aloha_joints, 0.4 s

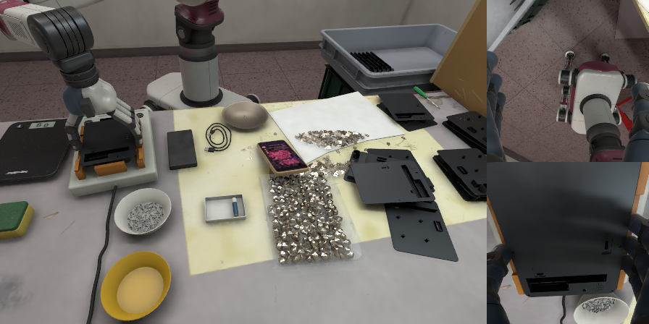R joints 129 126 73 122 80 96 124, 278 -580 75, 1 1 -100, 60 80 1, 112, tips 0 -67 145, 23 62 147, 0 63 147, -23 62 147. L joints 149 47 75 110 121 96 -29, 500 209 323, 0 0 -100, 0 -100 0, 126, tips 0 76 145, 23 -74 147, 0 -74 147, -23 -74 147. Torso joints 120. Camera 787 -799 489, -38 59 -72, 82 57 4
[2.596, 0.820, 1.311, 1.926, 2.114, 1.668, -0.501, 1.00, 0.000, 0.076, 0.145, 0.023, -0.074, 0.147, 0.000, -0.074, 0.147, -0.023, -0.074, 0.147, 2.246, 2.205, 1.279, 2.128, 1.405, 1.683, 2.158, 0.88, 0.000, -0.067, 0.145, 0.023, 0.062, 0.147, 0.000, 0.063, 0.147, -0.023, 0.062, 0.147, 0.120]

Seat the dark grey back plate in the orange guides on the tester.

[2.596, 0.820, 1.310, 1.925, 2.114, 1.668, -0.501, 1.00, 0.000, 0.076, 0.145, 0.023, -0.074, 0.147, 0.000, -0.074, 0.147, -0.023, -0.074, 0.147, 2.246, 2.204, 1.279, 2.128, 1.405, 1.684, 2.159, 0.93, 0.000, -0.070, 0.145, 0.023, 0.065, 0.147, 0.000, 0.066, 0.147, -0.023, 0.065, 0.147, 0.120]
